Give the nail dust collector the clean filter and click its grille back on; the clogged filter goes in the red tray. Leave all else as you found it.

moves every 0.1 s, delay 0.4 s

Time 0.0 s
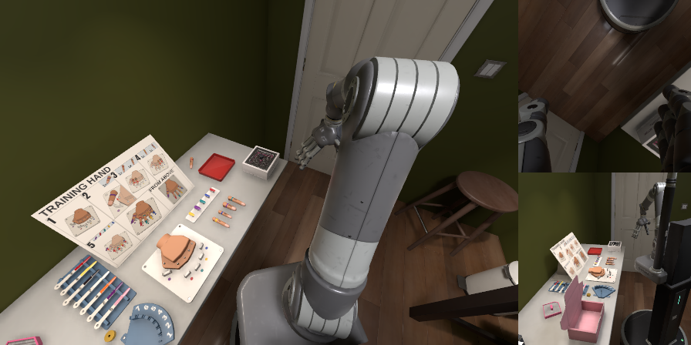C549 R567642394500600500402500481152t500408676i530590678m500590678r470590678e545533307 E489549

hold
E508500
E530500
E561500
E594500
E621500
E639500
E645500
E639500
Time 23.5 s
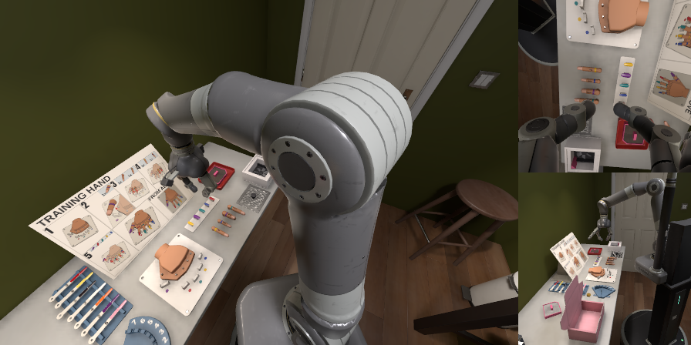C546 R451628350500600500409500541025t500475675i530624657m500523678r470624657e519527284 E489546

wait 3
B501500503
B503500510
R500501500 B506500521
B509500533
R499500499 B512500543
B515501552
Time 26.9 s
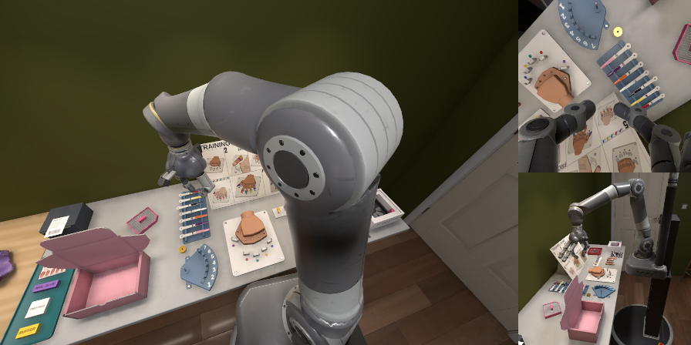C546 R448627350500600500409500542025t500475675i530624657m500523678r470624657e517528285 E489546

R447510503500505501500
R447513503501504501500
R448516503501504501500
R449519503501504501500
R451522503500504501500
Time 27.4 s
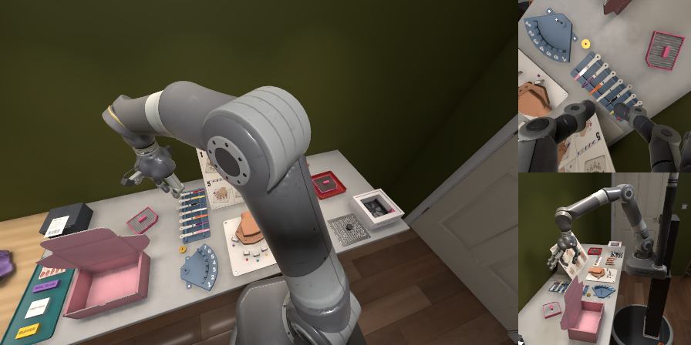C546 R423631351501600499413501549025t500475675i530624657m500523678r470624657e502535295 E489546

R454527503500504501500
R458533503501503502500
R463538502501503502500
R472542502
R481543502500501501500
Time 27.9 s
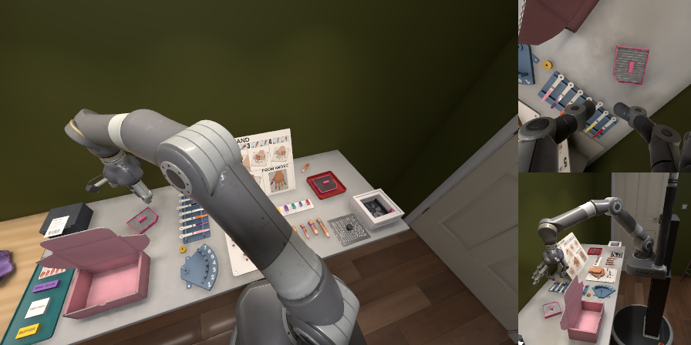C546 R394641353501600499417502556025t500475675i530624657m500523678r470624657e480552305 E489546

R491534501
R497523501
R500511501501500502500
hold
hold
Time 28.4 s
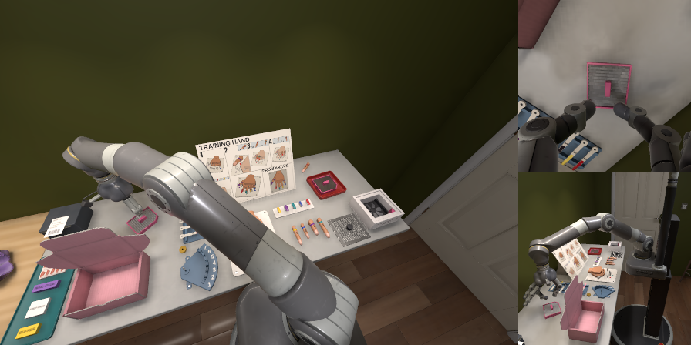C546 R378663353501600499420502559025t500475675i530624657m500523678r470624657e464572309 E489546

hold
hold
R499507500
R498515500
R498520499
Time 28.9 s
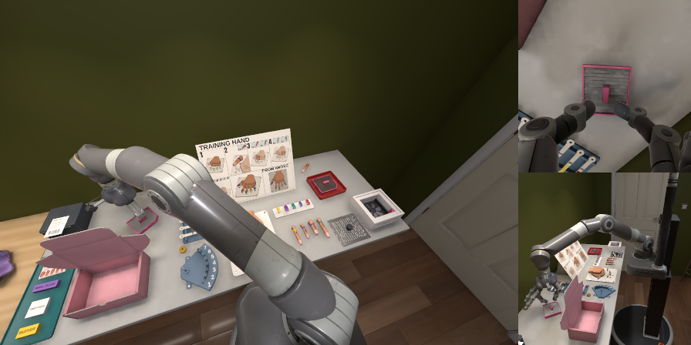C546 R378667354500600500420500559025t500475675i530624657m500523678r470624657e463574310 E489546

R499520500t500503500m500497500
R500516500m500496500
R500512500t500504500m500496500
R500506500t500504500m500496500
Rm500496500
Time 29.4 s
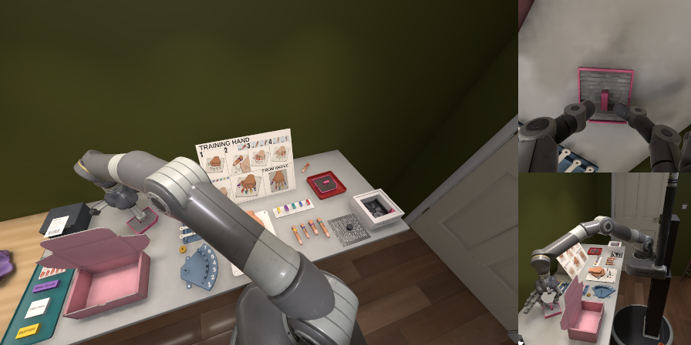C546 R377674353500600500420500559025t500475675i530624657m500523678r470624657e462576311 E489546

Rt500504500m500496500
Rm500496500
Rt500504500m500496500
Rm500499500
Rt500501500m500496499
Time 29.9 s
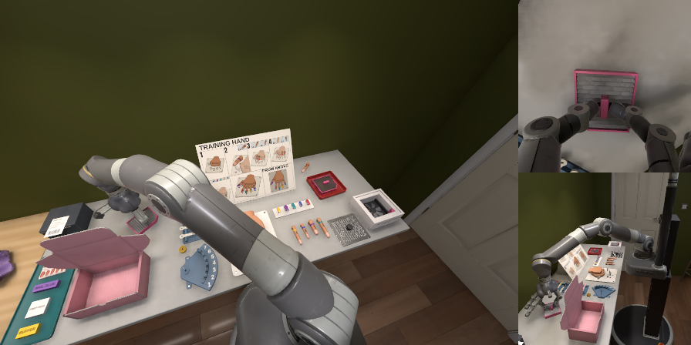C546 R377679354500600500420500559014t500480675i530624657m500517678r470624657e461579311 E489546

Rt500506498i500495504m500488495r500495504
R501499500t500512495i500493506m500479491r500493506
R502492500t500514494i500493506m500478489r500493506
R506484499t500515494i500492506m500478490r500492506
R519475496500501500500i500492506r500492506
R534469494i500492506r500492506
R546464493500502500500t500514494i500492505r500492505
R553463493i500492505r500492505
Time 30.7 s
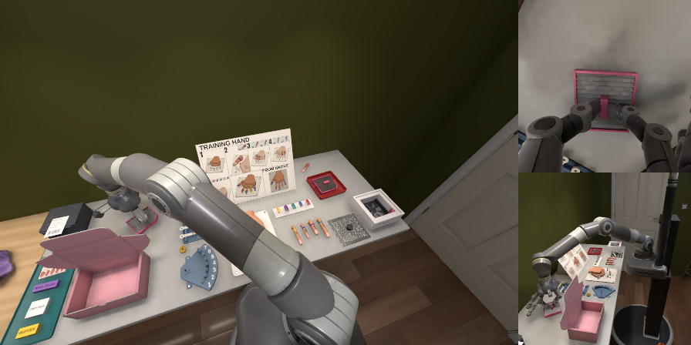C546 R378676353500600500420500559006t500483675i530618663m500513677r470618663e462578311 E489546

R556464493499502499500i500493504r500493504
R558466495499503499500i500493504r500493504
R560468496499504499500
R561469496499504498500i500495502r500495502
R561472498500503498500
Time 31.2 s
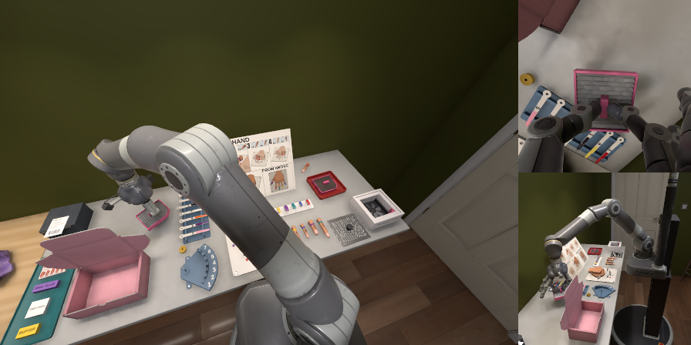C546 R400658350499600500421499561006t500484675i530605671m500513677r470605671e478554306 E489546

R562474499499503498500i500497501r500497501
R563476499499504499500i500497501r500497501
R564479501499505499500
R565481502499505498500
R565483503499504498500
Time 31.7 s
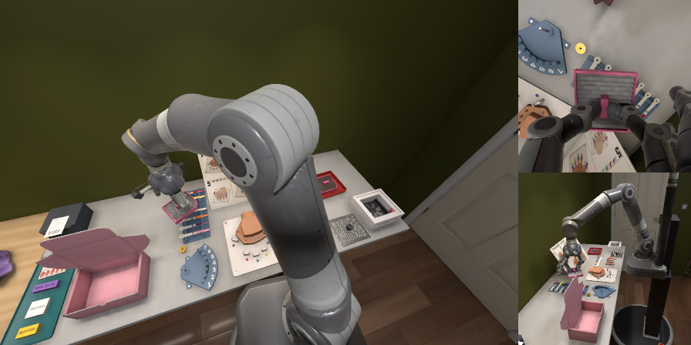C546 R433642348499600501425498566006t500484675i530598675m500513677r470598675e504534294 E489546

R565486503499504499500
R566488504499505499500
R566491505499506498500
R566493506500506498500
R567496507500505499500
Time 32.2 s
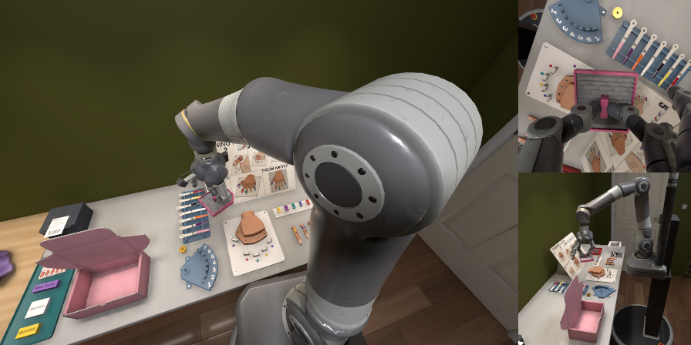C546 R469631349499600500431499572006t500484675i530595676m500513678r470595676e526526278 E489546

R568498507499505499500
R567500508499505499500
R566503509500505499500
R567506509500506498500
R567507508500506498500
